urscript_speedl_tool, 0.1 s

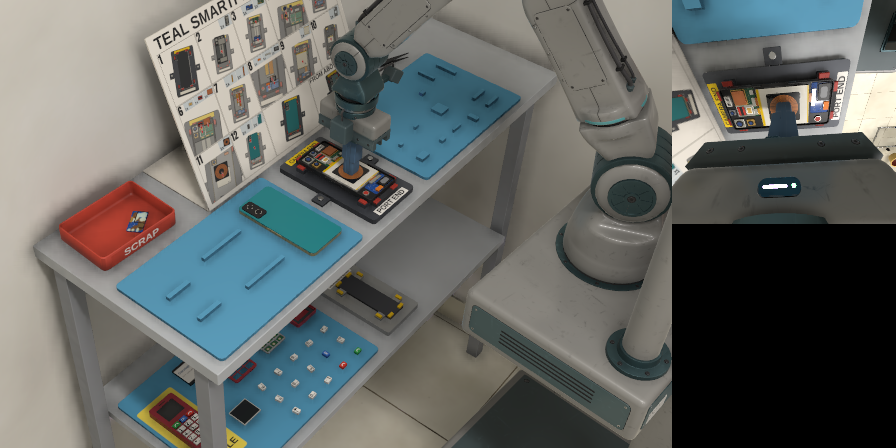R 65 1095 1294, -1 100 0, 78 1 -62, 0. Base. Camera 1134, 3 69 72, 100 -4 0

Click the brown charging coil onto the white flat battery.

speedl(in_tool([0.005, 0.008, -0.011, 0.00, 0.00, 0.00]), a=5)
rq_move(254)
set_base([0.000, 0.000, 0.00])
